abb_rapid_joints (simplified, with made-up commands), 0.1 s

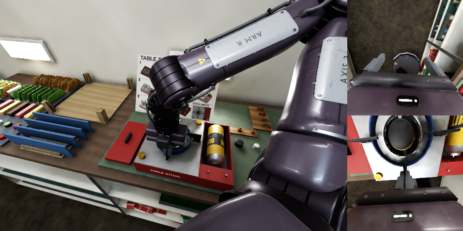R joints -29 136 44 137 -62 29 42, 344 -185 131, 0 0 -100, -76 -66 0, 3. L joints 8 130 -13 117 -68 34 -19, 354 449 162, 0 0 -100, 71 -71 0, 110. Torso joints 622. Base. Head -36 43. Camera 121 -47 539, 59 -43 -68, -59 -81 0
T_ROB_R: MoveAbsJ [-28.9,136.3,44.0,137.0,-61.5,28.9,42.3], v10, fine, tool0;
T_ROB_R: g_MoveTo 2.8;
T_ROB_L: MoveAbsJ [7.9,130.3,-12.7,116.8,-67.7,33.8,-18.8], v10, fine, tool0;
T_ROB_L: g_MoveTo 110.0;
Set_torso [622.1];
Set_base [0.0,0.0,0.0];
Set_head [-35.9,43.0];

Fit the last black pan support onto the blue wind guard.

T_ROB_R: MoveAbsJ [-31.1,135.3,45.1,137.0,-62.7,27.2,42.0], v100, fine, tool0;
T_ROB_R: g_MoveTo 0.0;
T_ROB_L: MoveAbsJ [7.8,130.2,-12.8,116.8,-67.6,33.7,-18.7], v10, fine, tool0;
Set_torso [623.0];
Set_base [0.0,0.3,0.0];
